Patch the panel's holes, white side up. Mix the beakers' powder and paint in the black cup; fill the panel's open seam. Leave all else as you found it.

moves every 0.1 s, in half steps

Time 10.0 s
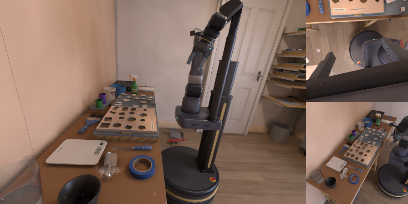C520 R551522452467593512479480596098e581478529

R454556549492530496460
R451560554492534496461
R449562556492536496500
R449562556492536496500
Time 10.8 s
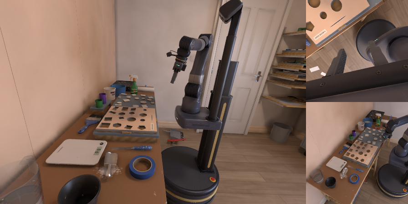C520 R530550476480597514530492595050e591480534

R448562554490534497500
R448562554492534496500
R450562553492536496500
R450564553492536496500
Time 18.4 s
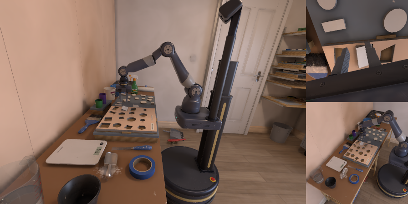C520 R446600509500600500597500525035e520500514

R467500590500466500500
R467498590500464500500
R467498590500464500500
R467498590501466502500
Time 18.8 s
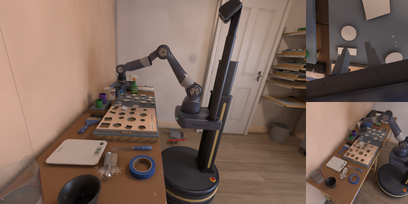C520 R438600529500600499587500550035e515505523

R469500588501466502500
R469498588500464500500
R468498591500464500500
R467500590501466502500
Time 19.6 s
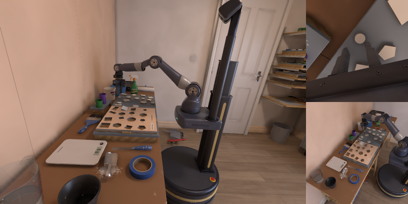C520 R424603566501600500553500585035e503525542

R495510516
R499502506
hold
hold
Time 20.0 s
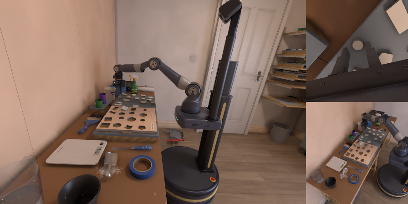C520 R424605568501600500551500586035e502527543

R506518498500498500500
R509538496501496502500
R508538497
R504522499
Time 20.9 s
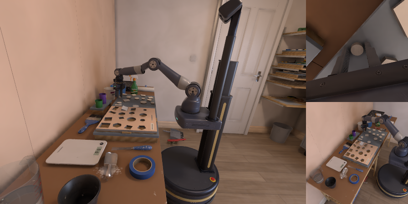C520 R425612568500600501549500587035e502527543

hold
hold
hold
R500494500
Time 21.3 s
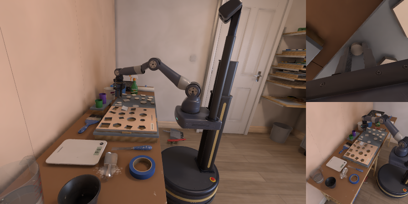C520 R425612568500600501549500587024e502527543

R502480499
R505462496
R516442485500496500500
R530432467500492500500
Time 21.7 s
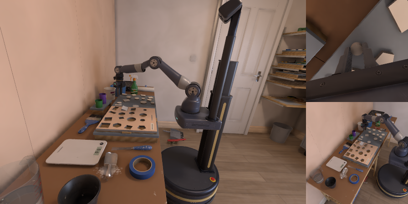C520 R426605566500600500548500587024e504523542

R546452448500490500500
R559482436499490498500
R568496427499490498500
R569498426500490500500
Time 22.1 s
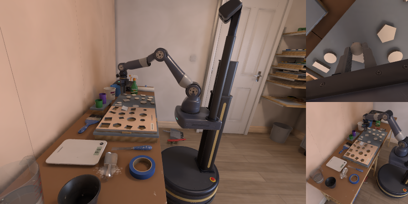C520 R438599553500600500542500591024e514507534

R569498426500490500500
R569498426499488498500
R569498426499488498500
R569498426500490500500
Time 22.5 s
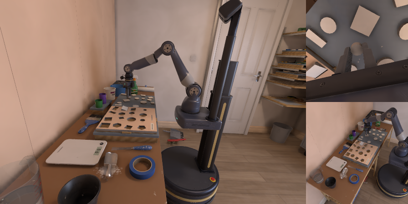C520 R453599536500600501534499594024e525496526

R570500427500490500500
R569500428499490498500
R568498427497490500500
R569498426497488500500
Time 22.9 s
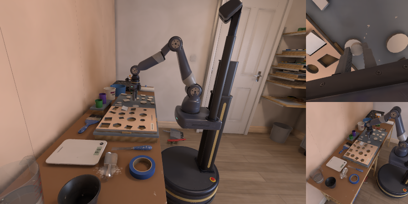C520 R468599520500600500526500596024e536489519

R569500426500488500500
R568502427500490500500
R561506434499490498500
R556512441499490498500
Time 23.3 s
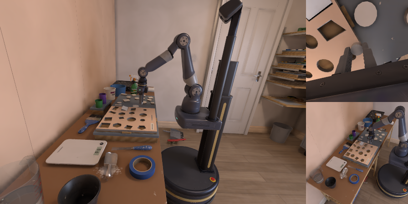C520 R482600504500600501518500598024e545484513

R540516457
R524512475500496500500
R510506490
R503502498
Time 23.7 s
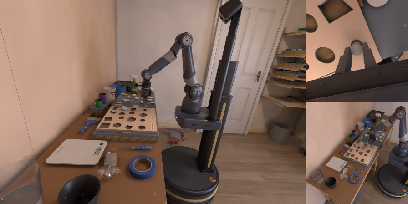C520 R488602497500600501514499599024e547484511

hold
hold
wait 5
R504512502
R507524500
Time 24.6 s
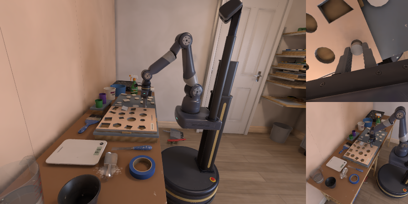C520 R488603497500600501514499599024e546484511

R506522498
R502512499
R501508502
R501508502
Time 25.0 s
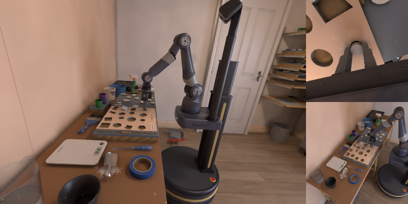C520 R489607497500600501514499599024e544485510

R501508502
R501506502
R501504502
R501502502
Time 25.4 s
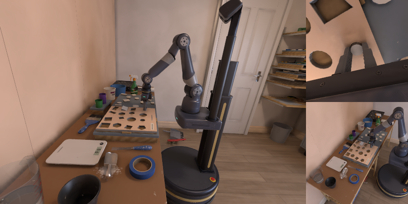C520 R489609497500600501514499599024e543486510

hold
hold
R501498502500500500510
R501498502500500500506
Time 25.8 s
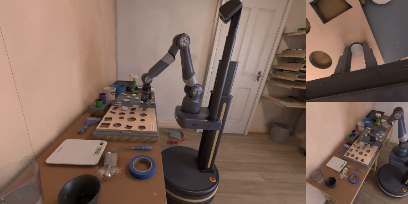C520 R489609497500600501514499599031e543486510

hold
R501500502
R501498502
R501488502
R501476502
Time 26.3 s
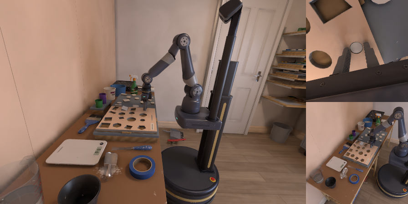C520 R489608497500600501514499599030e544485510

R496470505498506501500
R488472511498512501529
R483476518500522500500
R480482523500530500500
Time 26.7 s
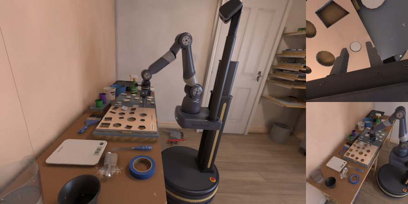C520 R487602499500600500524500597044e547484512

R481490522500534500500
R483494518500534500500
R485498516500534500500
R483498518500534500500
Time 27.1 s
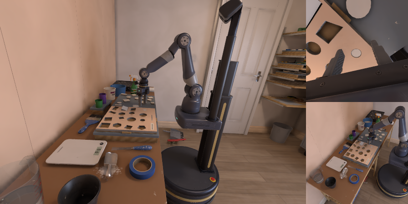C520 R483600503500600500548500588059e545485513

R484498519500534500500
R484500519500534500500
R482500519500534500500
R483500518500534500500
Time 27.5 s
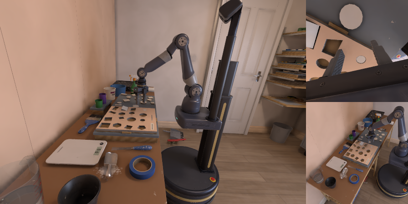C520 R479601507500600500569500572059e542486514

R485500516500534500500
R484502519500534500500
R476508525500532500500
R468512534498528501500
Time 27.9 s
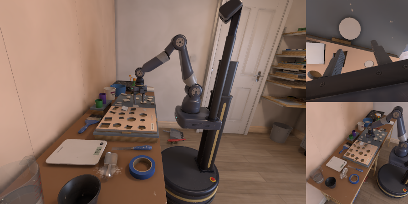C520 R474601511500600500585500552059e539487516

R470516533498522501500
R476516525500514500500
R486510515
R496502505
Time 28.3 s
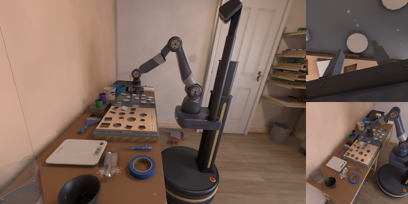C520 R469605517501600499591500542059e533490518

hold
hold
hold
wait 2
R502498499
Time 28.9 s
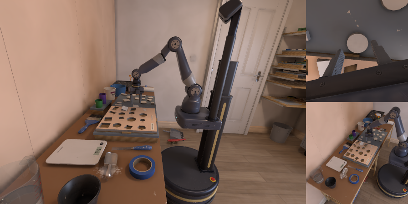C520 R469605517500600500591500542059e533490518

hold
hold
hold
R504520502
R504538502
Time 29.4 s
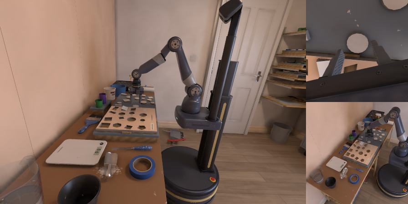C520 R469606517500600500591500542059e532491518

R504534502
R501522502501500502500
R501512502
hold
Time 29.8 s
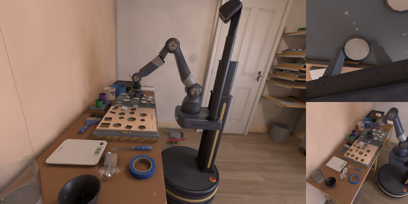C520 R470612517500600500591500542059e529493518

hold
R500498500500500500484
hold
hold
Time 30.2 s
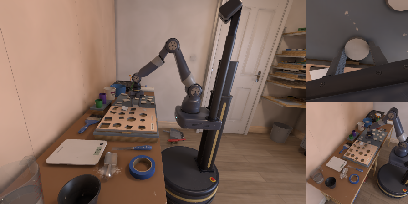C520 R469612517500600500591500542050e529493518

hold
R501496502
R503482500500500500493
R503462498500500500504
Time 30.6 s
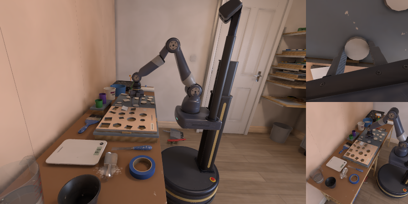C520 R470610517500600500591500542049e530492518

R510444480500494500500
R519438458500484500500
R526458441500474500500
R530484430499468498500
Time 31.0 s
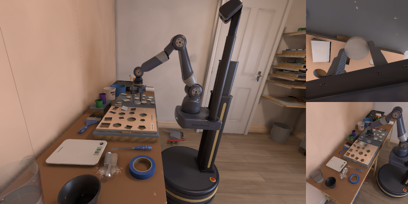C520 R474599507500600501584500555049e539487515

R534498425499466498500
R534498422498466501500
R534498422498464501500
R532502423500466500500
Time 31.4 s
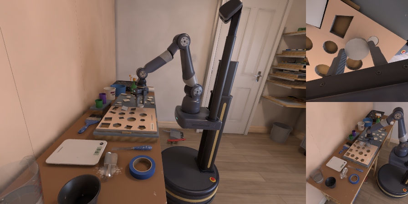C520 R481599489500600500566500575049e543486508

R532508426499472498500
R530514430499476498500
R523514448498484501500
R514512469498492501500
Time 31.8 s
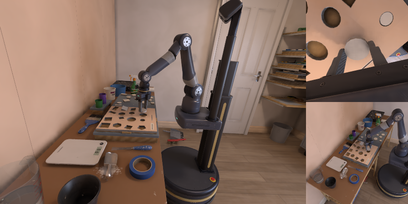C520 R486602476500600500554500584049e544486502

R508506487
hold
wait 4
R500498503
hold
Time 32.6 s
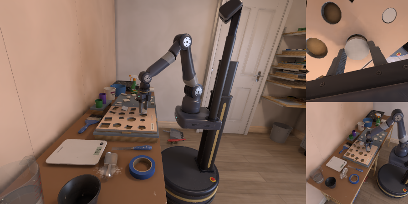C520 R487603475500600500553500585049e544487502

hold
hold
R502512499
R503522498500498500500
R504520499
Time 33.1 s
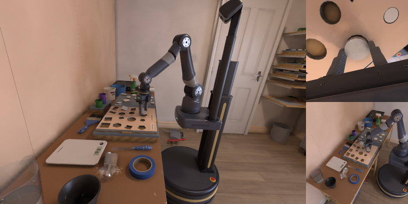C520 R487605474500600500553500585049e542487501

R503512500
R501508502
R501508502
R501508502
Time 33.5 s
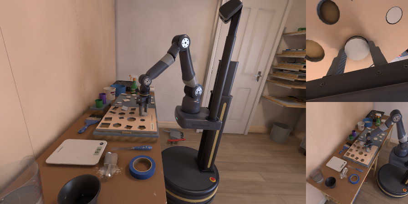C520 R487608474500600500552500585049e541488500

R501508502
hold
hold
hold
R501500502500500500510
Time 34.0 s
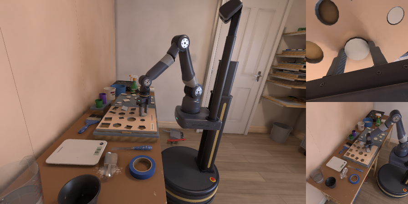C520 R487609474500600500552500585049e540489500

R501500502500500500506
hold
hold
R501494502
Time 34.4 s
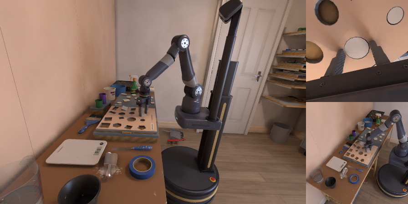C520 R487609474500600500552500585055e540489500

R501482502
R499472506500498500500
R500468513500496500500
R499472536500492500510
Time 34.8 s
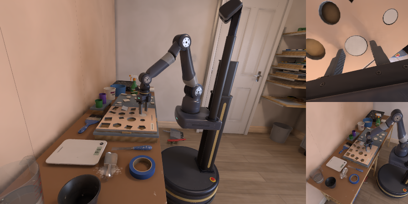C520 R487604476500600500551500586055e543487502

R498478564500486500500
R495486586500482500500
R495494596500482500500
R494498599500482500500
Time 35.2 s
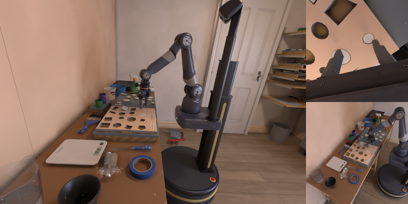C520 R486601493500600500540500591065e546484509

R494498599500480500500
R494500599501480502500
R494500602503482500500
R493500600502482499500
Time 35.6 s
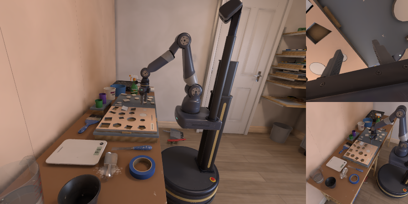C520 R485601514500600500527500596065e546484517

R493500600500480500500
R495504596501482502500
R496510595503484500500
R496514578503486500500
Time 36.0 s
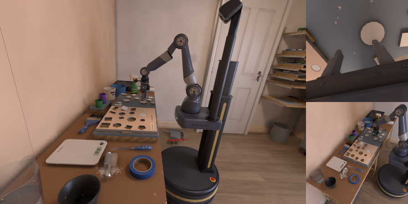C520 R483602536500600499513501599065e544485525

R495516554502490499500
R497512530
R500506513
R501500502501500502500
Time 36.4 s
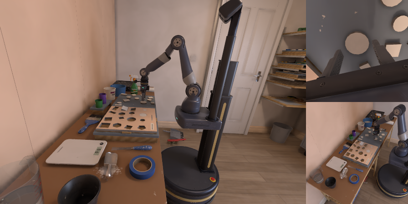C520 R483605544501600500509500600065e541487529

hold
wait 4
R502500499
hold
hold
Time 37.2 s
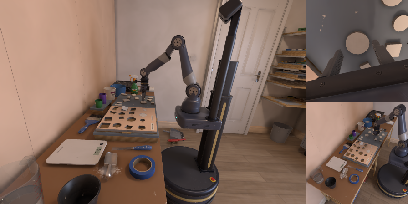C520 R483605543500600500509500600065e541486528

hold
R501518502
R501536502
R501536502
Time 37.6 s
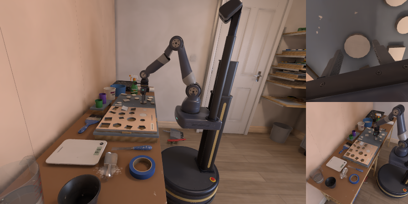C520 R483610544500600500509500600065e539488529

R501522502
R501512502
hold
hold
